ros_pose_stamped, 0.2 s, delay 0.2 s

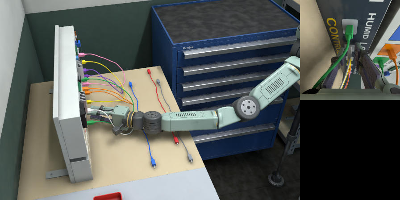R 1092 187 53, 96 -27 -6, 6 2 100, 23. Base. Camera 814 1185 914, 4 -78 -62, -100 -3 -3
pose: {position: {x: 1.0918, y: 0.1874, z: 0.0525}, orientation: {x: 0.571, y: 0.450, z: 0.404, w: 0.556}}
gripper: {position: 0.0230}
base: {forward: 0.0000, left: 0.0000, turn_left: 0.000}

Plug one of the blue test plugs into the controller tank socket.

pose: {position: {x: 1.0413, y: 0.1927, z: 0.0694}, orientation: {x: 0.591, y: 0.443, z: 0.388, w: 0.551}}
base: {forward: 0.0001, left: 0.0000, turn_left: 0.000}
